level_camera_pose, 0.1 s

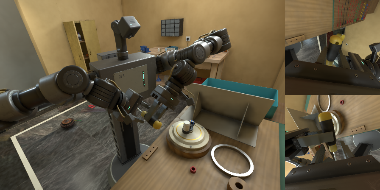R -15 330 444, 58 71 39, -59 71 -40, 50. L 9 330 411, -62 71 -34, -59 -71 -40, 33. Base. Camera 634, -3 48 88, 100 7 0
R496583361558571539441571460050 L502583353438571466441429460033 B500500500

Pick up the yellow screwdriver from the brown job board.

R496583361559571539441571460010 L502583353438571466441429460000
